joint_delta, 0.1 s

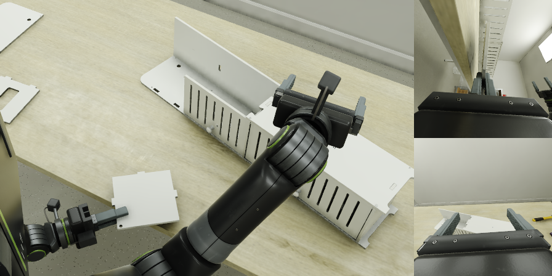R joints 42 -17 96 25 -72 153, 649 89 485, 62 72 -29, 76 -65 0, 110. L joints -28 -5 65 -4 52 -91, 305 234 33, 99 10 0, 0 -1 100, 6. Torso joints 842. Camera 242 -442 1096, 23 61 -76, 95 -30 5

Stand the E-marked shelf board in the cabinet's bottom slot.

R500500499500501500500 L476557540435518553494
